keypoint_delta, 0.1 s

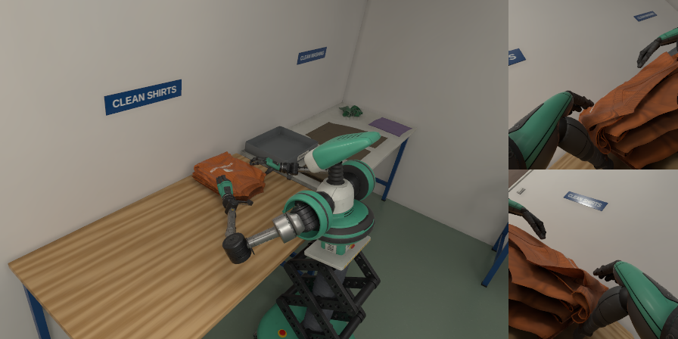R 141 1098 1829, -79 61 5, -60 -80 4, 96, tips 15 -12 123, 21 104 125, 4 106 126, -12 107 121, -28 104 102. L -30 1100 1611, -21 63 75, 16 78 -61, 96, tips 15 12 123, 21 -101 126, 4 -106 126, -13 -107 122, -27 -102 104. Base. Camera 1964, 6 51 86, 99 -11 0

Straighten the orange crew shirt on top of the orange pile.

R495500494t500500500i500502500m500500500r500500500l500501500 L505500506499497502500504496t500500500i500496498m500500500r500500500l499498498
